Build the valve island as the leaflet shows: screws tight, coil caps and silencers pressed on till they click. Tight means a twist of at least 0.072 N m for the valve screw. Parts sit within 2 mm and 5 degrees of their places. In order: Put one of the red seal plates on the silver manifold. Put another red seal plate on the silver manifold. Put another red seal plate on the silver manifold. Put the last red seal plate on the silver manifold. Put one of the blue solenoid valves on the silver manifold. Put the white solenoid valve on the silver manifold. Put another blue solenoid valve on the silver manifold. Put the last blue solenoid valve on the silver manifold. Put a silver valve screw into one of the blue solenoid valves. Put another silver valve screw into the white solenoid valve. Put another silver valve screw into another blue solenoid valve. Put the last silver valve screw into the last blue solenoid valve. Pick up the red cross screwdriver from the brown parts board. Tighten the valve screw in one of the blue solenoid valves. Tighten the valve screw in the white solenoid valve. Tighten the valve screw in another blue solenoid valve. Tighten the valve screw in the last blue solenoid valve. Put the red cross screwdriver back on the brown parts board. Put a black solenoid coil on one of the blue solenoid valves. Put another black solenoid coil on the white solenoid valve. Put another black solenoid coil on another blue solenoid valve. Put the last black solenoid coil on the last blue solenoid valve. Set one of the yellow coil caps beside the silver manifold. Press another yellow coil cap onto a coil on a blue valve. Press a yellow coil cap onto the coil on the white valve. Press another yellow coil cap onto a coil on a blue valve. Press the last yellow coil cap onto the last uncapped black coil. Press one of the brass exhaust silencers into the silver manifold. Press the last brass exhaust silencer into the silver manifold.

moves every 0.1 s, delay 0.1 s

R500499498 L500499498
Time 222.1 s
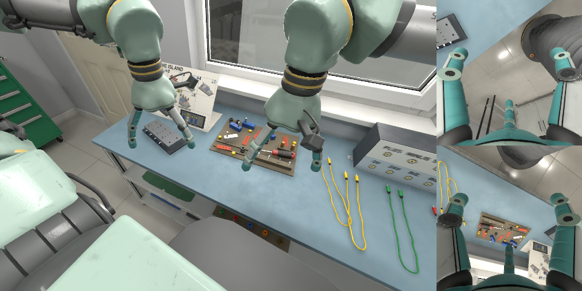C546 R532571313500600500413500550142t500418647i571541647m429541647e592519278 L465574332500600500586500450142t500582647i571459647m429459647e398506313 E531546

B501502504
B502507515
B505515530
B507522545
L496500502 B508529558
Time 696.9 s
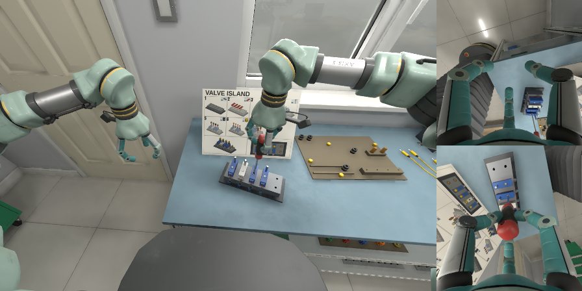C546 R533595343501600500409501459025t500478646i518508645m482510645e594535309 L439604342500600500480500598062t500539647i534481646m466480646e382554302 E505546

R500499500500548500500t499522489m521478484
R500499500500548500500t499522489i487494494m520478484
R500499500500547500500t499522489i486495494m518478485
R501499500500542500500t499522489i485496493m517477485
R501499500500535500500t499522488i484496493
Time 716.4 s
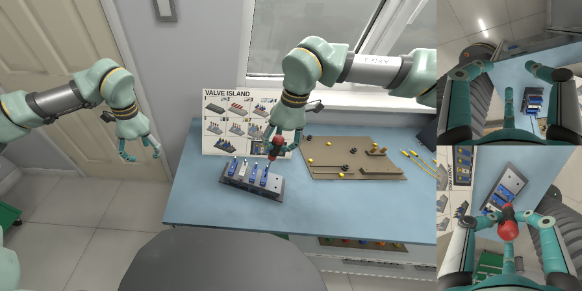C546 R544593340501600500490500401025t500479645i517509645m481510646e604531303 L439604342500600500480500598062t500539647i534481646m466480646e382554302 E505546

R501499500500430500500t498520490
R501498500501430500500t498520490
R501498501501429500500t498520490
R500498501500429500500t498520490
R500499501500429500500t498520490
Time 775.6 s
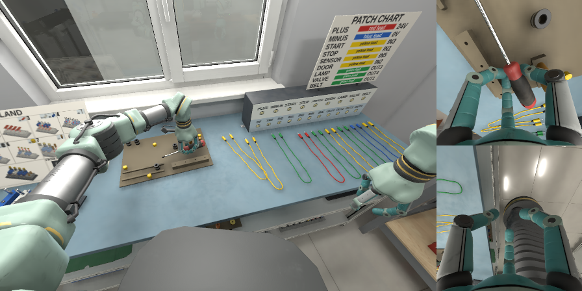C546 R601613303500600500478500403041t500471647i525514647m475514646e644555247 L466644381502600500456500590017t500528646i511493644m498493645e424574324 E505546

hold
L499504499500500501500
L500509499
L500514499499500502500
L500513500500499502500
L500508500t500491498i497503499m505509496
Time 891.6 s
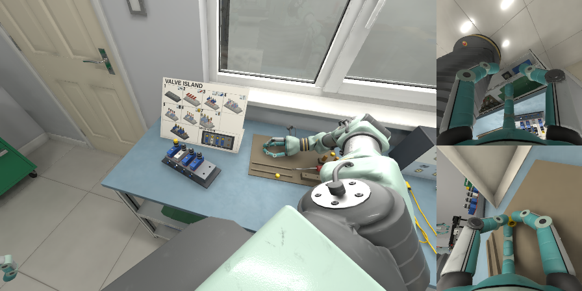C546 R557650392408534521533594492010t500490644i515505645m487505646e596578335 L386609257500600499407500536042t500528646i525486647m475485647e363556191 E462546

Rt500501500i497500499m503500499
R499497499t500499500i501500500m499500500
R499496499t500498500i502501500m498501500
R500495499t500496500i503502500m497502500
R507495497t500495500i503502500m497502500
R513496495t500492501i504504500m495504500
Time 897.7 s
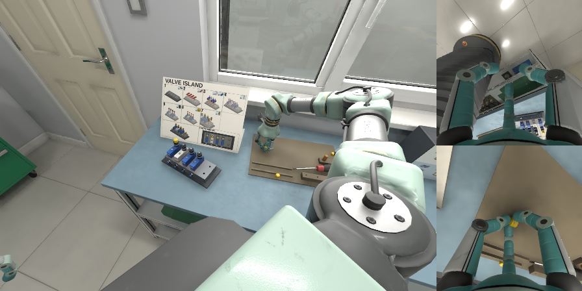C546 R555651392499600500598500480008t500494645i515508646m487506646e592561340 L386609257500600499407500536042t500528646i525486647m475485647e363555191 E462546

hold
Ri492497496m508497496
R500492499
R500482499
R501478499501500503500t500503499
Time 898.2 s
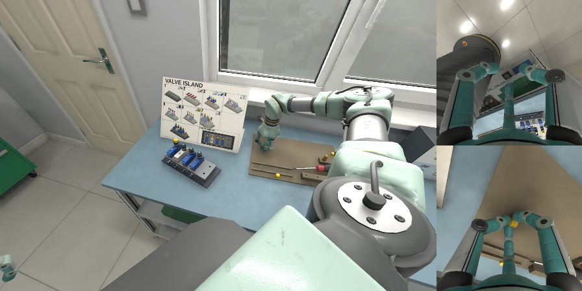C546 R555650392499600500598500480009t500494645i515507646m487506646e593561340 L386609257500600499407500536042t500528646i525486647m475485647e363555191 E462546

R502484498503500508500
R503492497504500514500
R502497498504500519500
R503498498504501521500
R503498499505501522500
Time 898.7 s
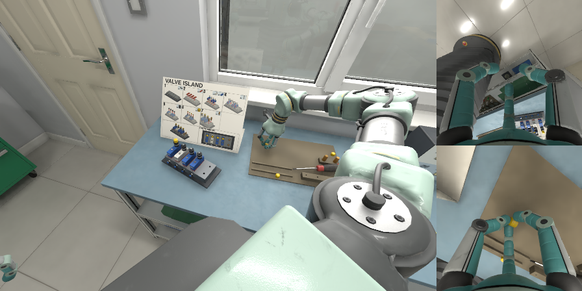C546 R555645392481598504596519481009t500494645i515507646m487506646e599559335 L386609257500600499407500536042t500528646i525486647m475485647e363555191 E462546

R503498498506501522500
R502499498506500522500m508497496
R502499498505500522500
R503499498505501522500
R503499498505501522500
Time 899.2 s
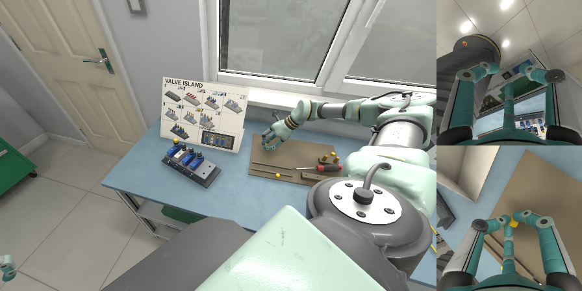C546 R555645392450586511584552483009t500494645i515507646m487506646e606558329 L386609257500600499407500536042t500528646i525486647m475485647e363555191 E462546

R503499498505501522500
R502499498505501522500
R501500498505501522500
R501500499505500522500
R500500499506500523500
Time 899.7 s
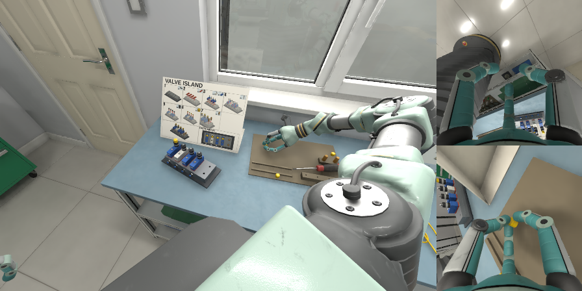C546 R555645392424563517561578486009t500494645i515507646m487506646e607560328 L386609257500600499407500536042t500528646i525486647m475485647e363555191 E462546

R500499499506500521500t500502499
R500499499505501519500i492497496
R500502499504501514500
R500509499m509497496
R500511498i493497497
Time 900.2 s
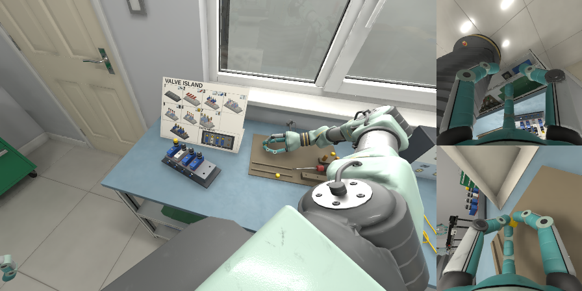C546 R555645392410537521536593492008t500494646i515507645m487506646e601570332 L386609257500600499407500536042t500528646i525486647m475485647e363555191 E462546

hold
hold
R500499499
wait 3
Ri492498497
R500499499
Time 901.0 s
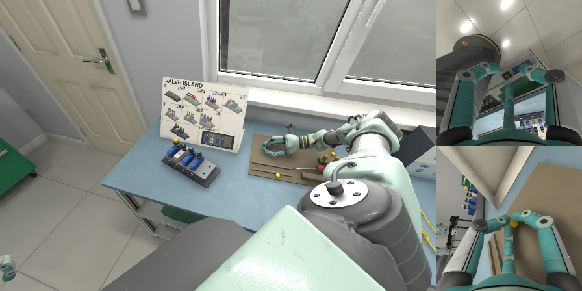C546 R555648392409537522536593492009t500494646i515507646m487506646e599574333 L386609257500600499407500536042t500528646i525486647m475485647e363555191 E462546

R500500499
R500502499
R500502499
hold
hold
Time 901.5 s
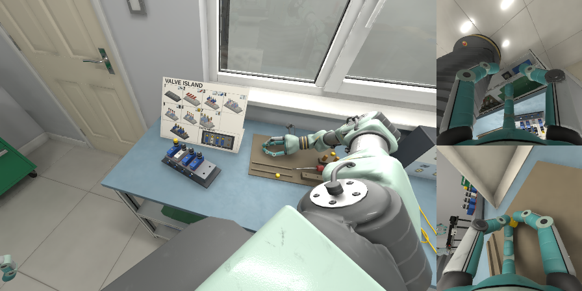C546 R556649392409537522536593492009t500494646i515507646m487506646e598575333 L386609257500600499407500536042t500528646i525486647m475485647e363555191 E462546

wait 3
R499498498
hold
hold
Ri492497496
hold
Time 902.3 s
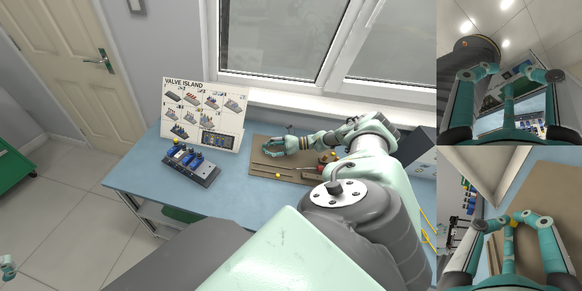C546 R555649392410537522536593492009t500494646i515507646m487506646e598575333 L386609257500600499407500536042t500528646i525486647m475485647e363555191 E462546

hold
Rt500501499i496499498m505498498
R500497498t500501500i500500501m501500500
Rt500499500i501501500m499501500
R501496498t500497500i502501500m498502500
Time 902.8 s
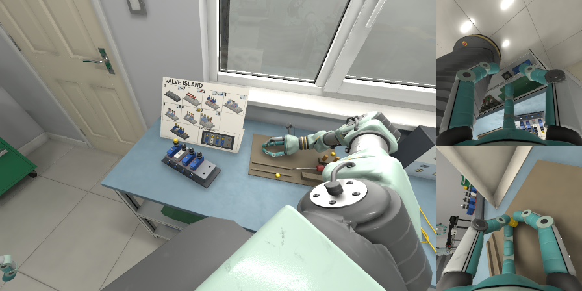C546 R555649392410537522536593492010t500493646i516507646m486506647e598575333 L386609257500600499407500536042t500528646i525486647m475485647e363555191 E462546

R507497497t500496500i503502500m497502500
R514496496t500487500i507505500m493504500
R518496495t500487501m494504500
R516494495499500499500i503503501m497503500
R511493496497501496500i498500500
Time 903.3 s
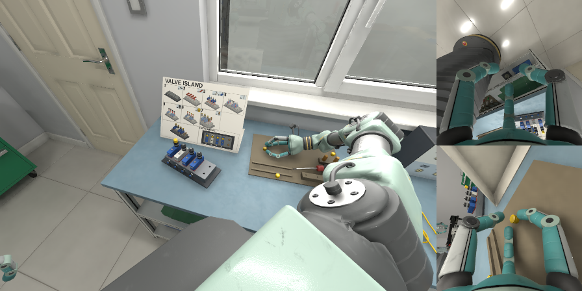C546 R560648391410537522536593492029t500480646i523512646m480510647e599575332 L386609257500600499407500536042t500528646i525486647m475485647e363555191 E462546

R505493498494502492500t500498500i497499500
R501493498491502488500
R500493498489503486500i499500500
R500492499489504485500
R499492499490505485500
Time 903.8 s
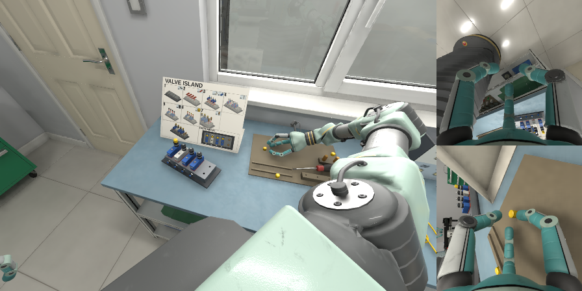C546 R562647390417553519549585480030t500477647i520511646m480511647e604566330 L386609257500600499407500536042t500528646i525486647m475485647e363555191 E462546

R499491499490505485500
R499491499490505485500
R498491500490506485500
R497492500491506485500
R497493500491506484500
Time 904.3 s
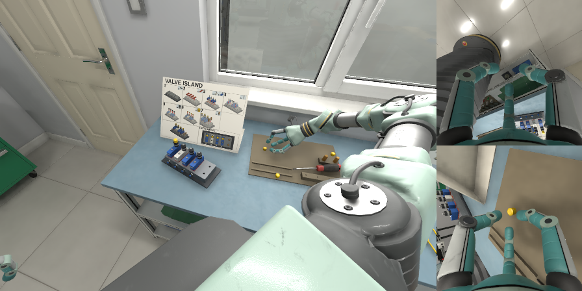C546 R562644390434573515565566463030t500477647i520512646m480511647e609558326 L386609257500600499407500536042t500528646i525486647m475485647e363555191 E462546

R497494500491507484500
R496495500491507484500
R496496500492507484500
R495496500492507484500
R495497500493508484500
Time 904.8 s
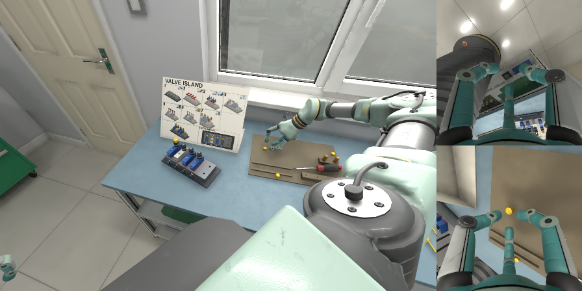C546 R561643390455589510574543449030t500477647i520512646m480511647e609556326 L386609257500600499407500536042t500528646i525486647m475485647e363555191 E462546

R494497500493508484500
R494497500494508483500
R494498501494508483500
R494498501495508483500e482504519
R493499501495508484500
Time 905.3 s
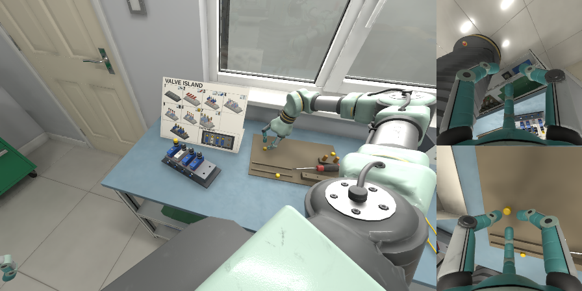C546 R559642391480598504575518436030t500477647i520512646m480511647e605558330 L386609257500600499407500536042t500528646i525486647m475485647e363555191 E462546

R492499501496508485500
R490500501497506488500
R488500501498503492500
R490500501499501496500
R495499500
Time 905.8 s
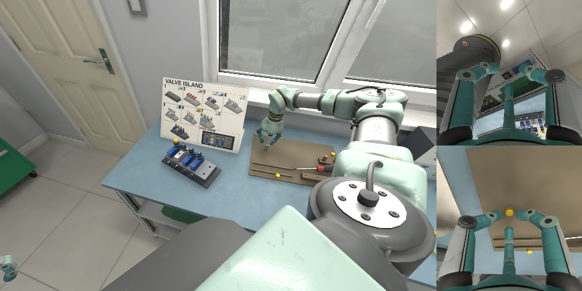C546 R556643392499600500570501429030t500477647i520512646m480511647e597561337 L386609257500600499407500536042t500528646i525486647m475485647e364556191 E462546

hold
hold
hold
hold
R503508498500497500500
R505516497500495500500
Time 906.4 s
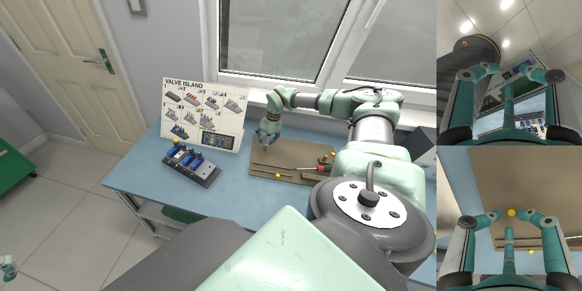C546 R555644392500600500570500429030t500477647i520512646m480511647e595561338 L386609257500600499407500536042t500528646i525486647m475485647e363556191 E462546

R505520497
R503517498
hold
R500503498
hold
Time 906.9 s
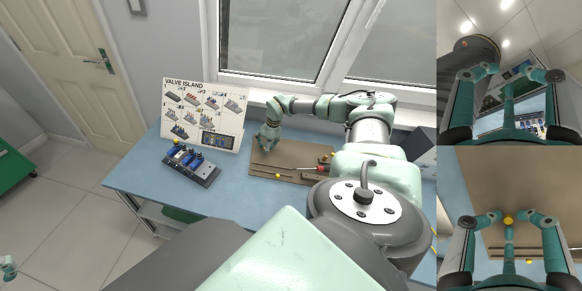C546 R556651391500600499573500432030t500477647i520512646m480511647e594563339 L386609257500600499407500536042t500528646i525486647m475485647e363556191 E462546

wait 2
Rt500505500i496498500m504498500
hold
Rt500505500i496498500m504498500
Rt500505500i496498500m504498500
Rt500505500i496498500m504498500
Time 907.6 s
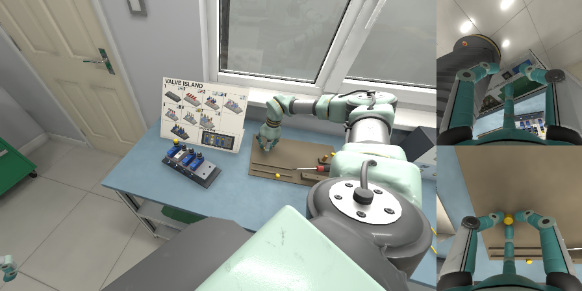C546 R556651391500600500573500432022t500482647i517510646m483510647e594563339 L386609257500600499407500536042t500528646i525486647m475485647e363556191 E462546

Rt500505500i496498500m504497500
Rt500505500i496498500m505497500
Rt500501499i498499499m502499499
Rt500504497i494496496m506497496
R500499499t500507496i490494494m510494494
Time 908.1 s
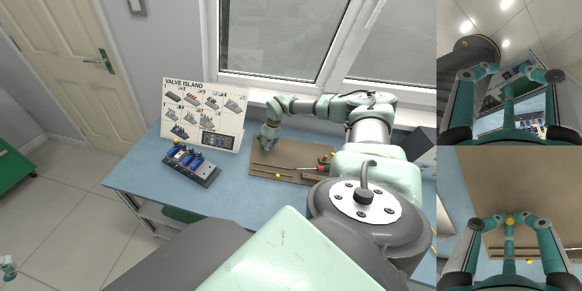C546 R556651391500600500573500432014t500487647i514508647m487508648e595563339 L386609257500600499407500536042t500528646i525486647m475485647e364556191 E462546

Rt500509496i489494494m511494494
Rt500508496
hold
Ri490494495
hold
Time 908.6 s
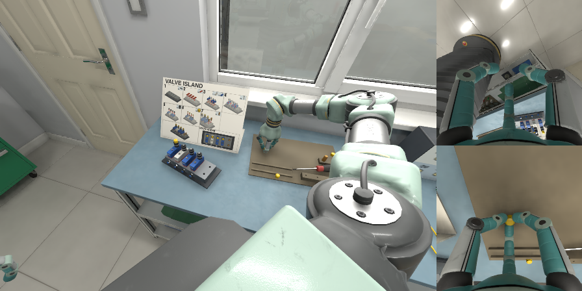C546 R556651391500600500573500432012t500488646i513508646m487507646e594563339 L386609257500600499407500536042t500528646i525486647m475485647e363556191 E462546

hold
R499485498
R496473494
R485466482501503500500
R473469468500506500500
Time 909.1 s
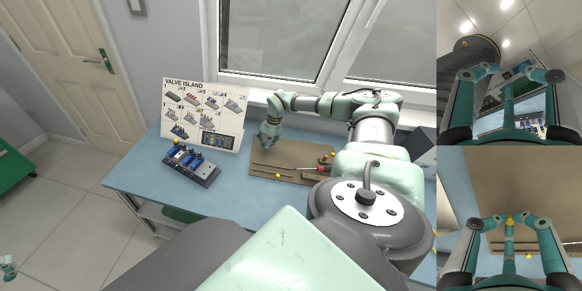C546 R556646390500600500573500432012t500488646i513507646m487507646e596562338 L386609257500600499407500536042t500528646i525486647m475485647e363556191 E462546

R463472459500509500500
R458474458500510500500
R453477463500510500500
R449479470499510500500
R443480481499511500500
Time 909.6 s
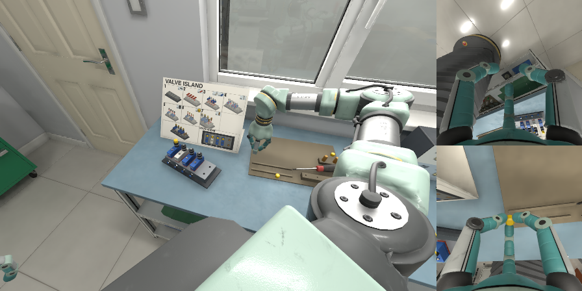C546 R538634374500600501563501422011t500488646i513507646m487507646e598559337 L386609257500600499407500536042t500528646i525486647m475485647e363556191 E462546

R440483490499511500500e459501528
R438485499500510500500e450502530
R438486504500509500500e447503528
R437487506500509501500e442504526
R437488507500509501500e440501523
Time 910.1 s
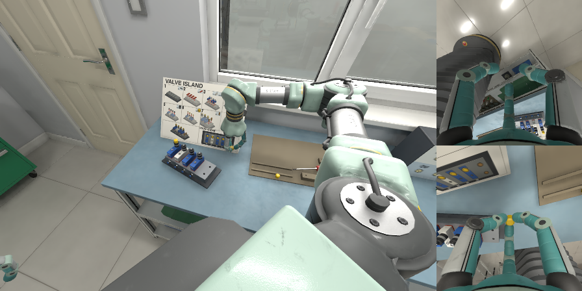C546 R510627371500600500549500413012t500488646i513507646m487507646e580560348 L386609257500600499407500536042t500528646i525486647m475485647e364556191 E462546

R438488507500510501500
R438487507500510500500
R438487507500510500500
R438487507500509500500
R442489507501509500500
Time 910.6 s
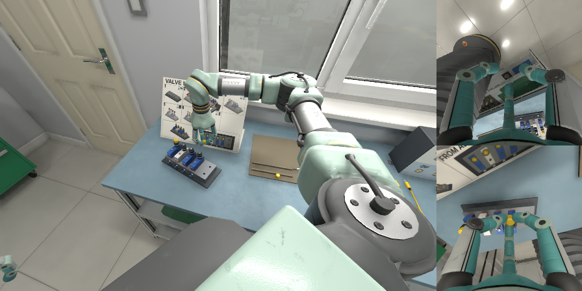C546 R482622375500600500535500406012t500488646i513507646m487507646e553560356 L387609257500600499407500536042t500528646i525486647m475485647e364556191 E462546

R447491506501508501500
R461500504501506501500
R476508502
R491516501500502500500
R498516500
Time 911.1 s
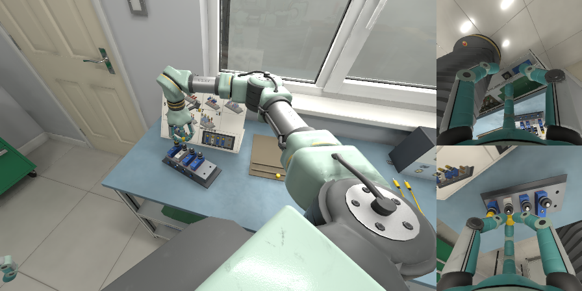C546 R463622377500600500526500404012t500488646i513507646m487507646e531560357 L387609257500600499407500536042t500528646i525486647m475485647e364556191 E462546

R501512500
hold
hold
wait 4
R503499500
hold
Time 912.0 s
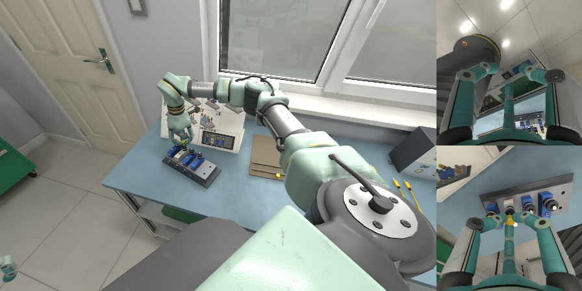C546 R462626377500600500525500403012t500488646i513507646m487507646e530563356 L387609257500600499407500536042t500528646i525486647m475485647e364556191 E462546

hold
R501499499
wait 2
R500500498501500500500
R499502498
hold
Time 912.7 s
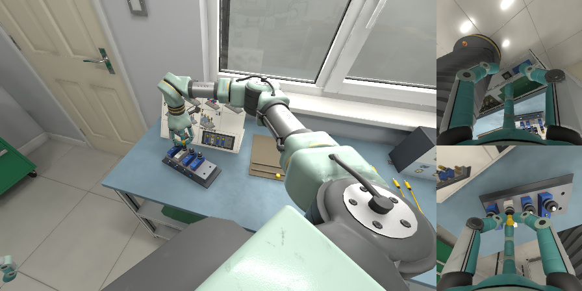C546 R462627377500600500525500403012t500488646i513507646m487507646e530563356 L387609257500600499407500536042t500528646i525486647m475485647e364556191 E462546

hold
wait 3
R501499499500500499500
hold
R500500499
R501502499t500506497i489495494m511494493
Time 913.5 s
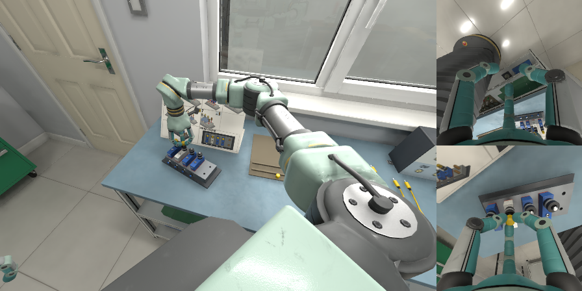C546 R462627377501600501526500403012t500488646i513507646m487507646e529563356 L387609257500600499407500536042t500528646i525486647m475485647e364556191 E462546

R501505499
R501506499
R501505499
R501504499t500507497m511495495
R501503499
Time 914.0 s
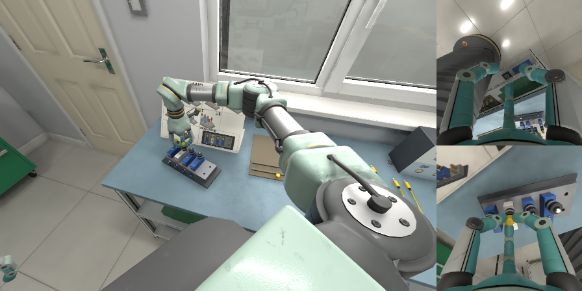C546 R462630377501600501525500403011t500487646i513507646m488507645e529564356 L387609257500600499407500536042t500528646i525486647m475485647e364556191 E462546

hold
hold
R501499499
R501497499
R501496499
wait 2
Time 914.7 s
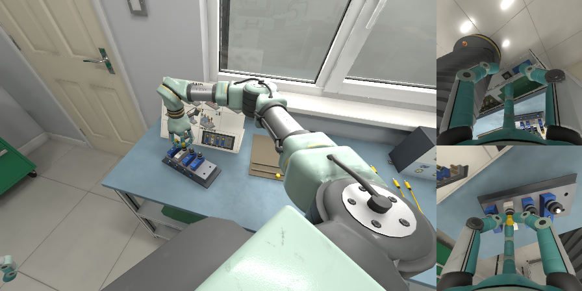C546 R462629377501600501525500403012t500487646i513507646m488507646e529564356 L387609257500600499407500536042t500528646i525486647m475485647e364556190 E462546

hold
hold
hold
R501496499
hold
hold
hold
Ri490494495
hold
hold
R501498499
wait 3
R501499499
hold
hold
R501498499
Rt500505497i493496496m508497496
Rt500502499i498499499m502499499
Rt500499500i501500500m499500500
Rt500498500i502501500m498501500
Rt500497500i503502500m497502500
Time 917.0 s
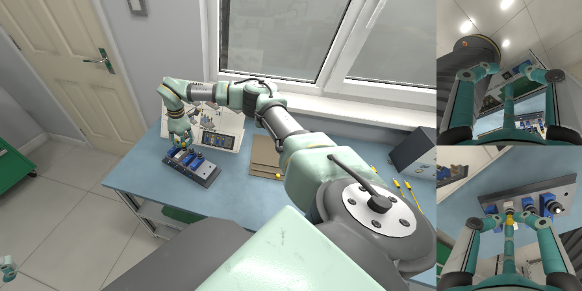C546 R462629377501600501525500403015t500486646i514508646m486507647e529564356 L387609257500600499407500536042t500528646i525486647m475485647e364556190 E462546

Rt500496500i503502500m497502500
Rt500496500
Rt500497500m498501500
Rm499501500
Rt500499500
R502496499
R503484499
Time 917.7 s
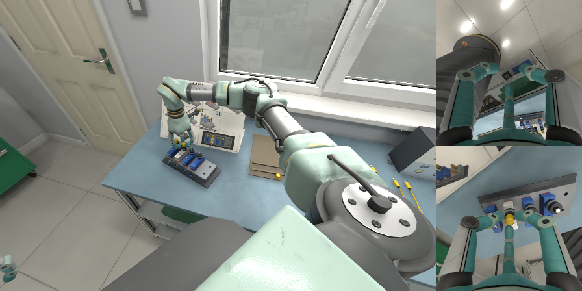C546 R462629377501600501525500403024t500480646i517510647m483510646e529564356 L387609257500600499407500536042t500528646i525486647m475485647e364556191 E462546

R510473499
R528475498
R548486497
R562496497499501500500
R565500498
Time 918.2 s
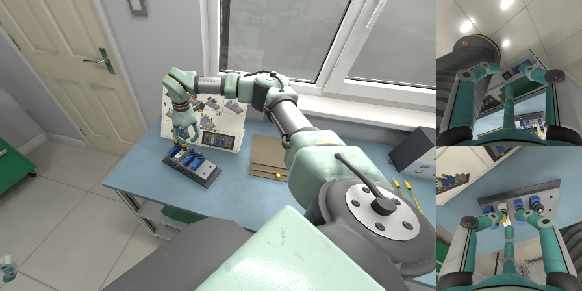C546 R471622377501600501525501403024t500480646i517510647m483510647e539560357 L387609257500600499407500536042t500528646i525486647m475485647e364556191 E462546

R565501498499501500500
R564501497
R564501497500501500500
R564501497
R565501498500501500500
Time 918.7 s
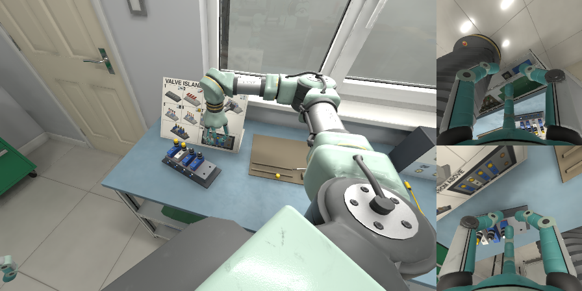C546 R499622376501600500524500403024t500480646i517510647m483510647e566559353 L386609257500600499407500536042t500528646i525486647m475485647e364556190 E462546

R565501498
R564502498500501500500
R564503499
R564503500500501499500
R564503500499501499500
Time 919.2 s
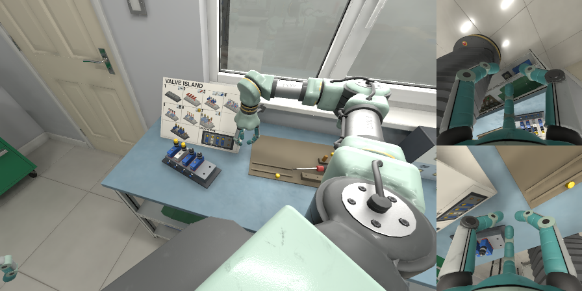C546 R526623376500600501523501403024t500480646i517510647m483510647e591558342 L386609257500600499407500536042t500528646i525486647m475485647e364556191 E462546

R564504500
R564504501500501500500
R564505502
R564505502500501500500
R563506503500501500500
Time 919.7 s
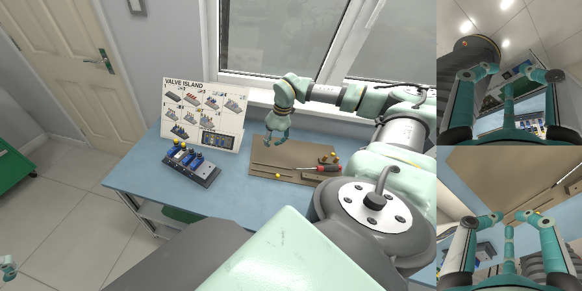C546 R558626377500600500521500402024t500480646i517510647m483510647e607555328 L386609257500600499407500536042t500528646i525486647m475485647e363556191 E462546

R563506503500502500500
R563506504
R563507503
R563507503e510499487
R563507503e507501490
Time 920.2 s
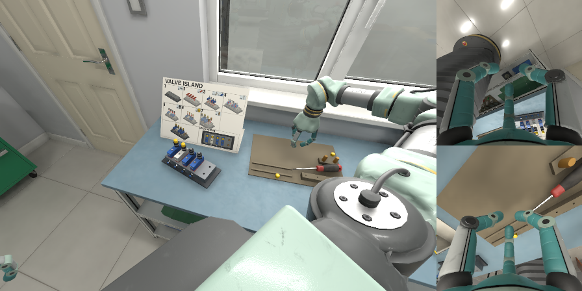C546 R586630379500600499520500402024t500480646i517510647m483510647e615552318 L386609257500600499407500536042t500528646i525486647m475485647e363556191 E462546

R563506504500501500500e504502494
R563506504e501502498
R563506504
R562507503501501499500
R560511503
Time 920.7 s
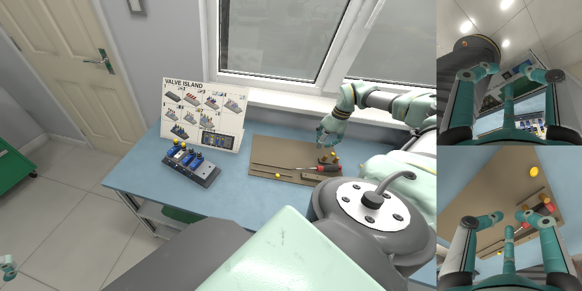C546 R613633381499600499519499402024t500480646i517510647m483510647e617553315 L386609257500600499407500536042t500528646i525486647m475485647e363556191 E462546

R553516502500501499500
R535521502
R517521501
R504514500501500499500
R501505499
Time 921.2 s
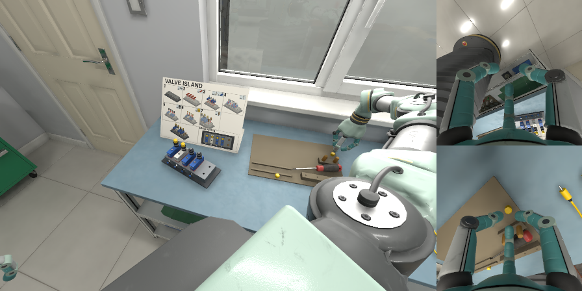C546 R635642383500600499518499402024t500480646i517510647m483510647e611557323 L386609257500600499407500536042t500528646i525486647m475485647e363556191 E462546

hold
hold
hold
hold
hold
hold
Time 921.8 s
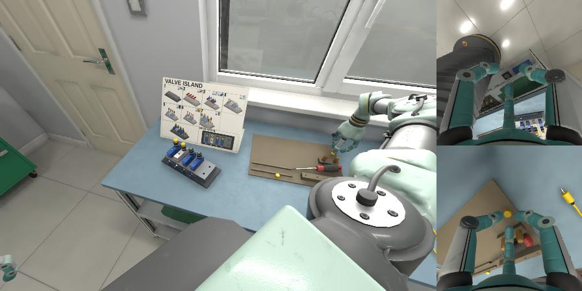C546 R636643383500600500517500402024t500480646i517510647m483510647e611557323 L386609257500600499407500536042t500528646i525486647m475485647e363556191 E462546

R498498498
hold
R498497498
hold
hold
hold
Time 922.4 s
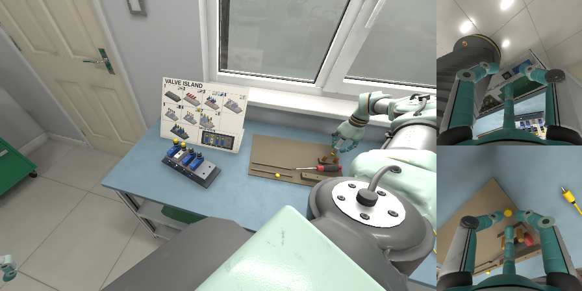C546 R635643383500600500517500402024t500480646i517510647m483510647e611557323 L386609257500600499407500536042t500528646i525486647m475485647e363556191 E462546

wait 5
R499509499t500497500i503502500m497502500
R498518499501501501500
R498521499
R500515499
R500508499
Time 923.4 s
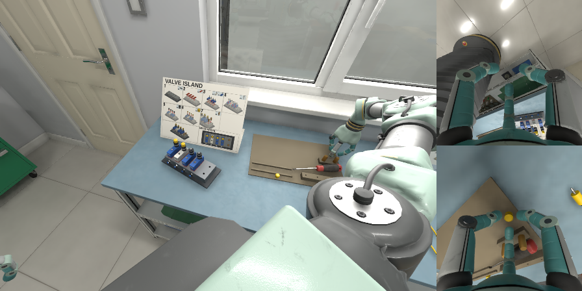C546 R635649383499600500517500401030t500477646i520512647m480512647e609559325 L386609257500600499407500536042t500528646i525486647m475485647e363556191 E462546

hold
hold
hold
R502498500t500505500i496498500m504497500
R504498501
Rt500505500i496498500m504498500
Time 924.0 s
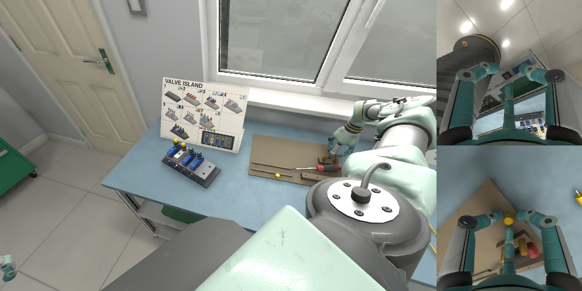C546 R635651383499600500517501401029t500478646i520511647m480511647e608560326 L386609257500600499407500536042t500528646i525486647m475485647e363556191 E462546

Rt500505500i496497500m505498500
R500498499t500505500i496497500m505498500
Rt500505500i496497500m505497500
Rt500501500i495498500m501499500
Rt500499500i495498500
